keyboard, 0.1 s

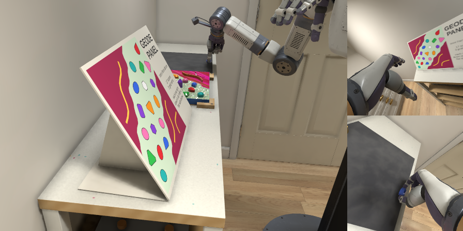R 175 365 1314, -11 99 -3, 17 5 98, 14, tips 15 26 124, 15 65 125, 6 44 64, -10 41 58, -21 40 52. L 250 95 585, -32 94 -13, 86 35 37, 96, tips 15 12 123, 21 -106 124, 4 -106 125, -13 -107 122, -28 -104 102. Base. Camera 1257, 1 45 89, 100 -2 0

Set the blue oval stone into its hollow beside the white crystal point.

R> a9 s2 k1 q2 l6 x14
